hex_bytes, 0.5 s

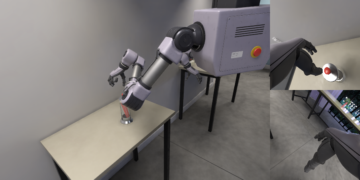R 465 629 1373, -2 100 6, 93 4 -38, 96, tips 15 -12 123, 26 105 124, 5 106 125, -16 106 122, -40 102 103. L -149 468 1042, 0 100 0, 97 0 -23, 60, tips 15 -9 125, 24 -84 125, 5 -84 125, -11 -40 66, -27 -38 59. Base. Camera 763, -3 45 89, 100 8 0

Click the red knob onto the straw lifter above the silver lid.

done
